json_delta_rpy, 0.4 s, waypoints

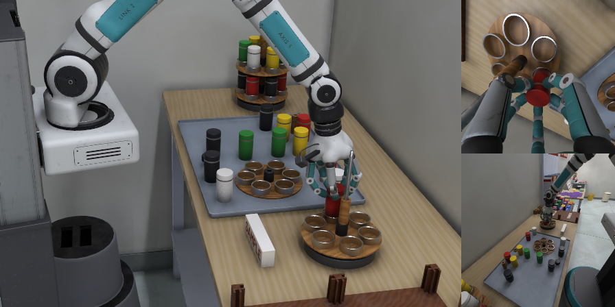R 594 -223 119, 18 -11 -98, 54 84 1, 36, tips 0 -25 145, 25 -8 146, 15 22 145, -15 21 146, -24 -8 146. Base. Camera -131 -1327 873, 34 82 -46, 93 -37 3

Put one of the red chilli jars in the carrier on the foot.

{"arm": {"position": {"x": -0.7, "y": 0.2, "z": -6.9}, "rotation": {"roll": -0.3, "pitch": 0.1, "yaw": 0.7}, "grip": 0.24, "thumb": {"thumb_x": 0.0, "thumb_y": -1.1, "thumb_z": 0.1}, "index": {"index_x": 1.0, "index_y": 0.0, "index_z": 0.0}, "middle": {"middle_x": 0.0, "middle_y": 1.0, "middle_z": 0.1}, "ring": {"ring_x": -0.1, "ring_y": 1.0, "ring_z": 0.1}, "little": {"little_x": -1.1, "little_y": -0.1, "little_z": 0.1}}, "base": {"forward": 0.3, "left": -0.5, "turn_left": 0.0}}
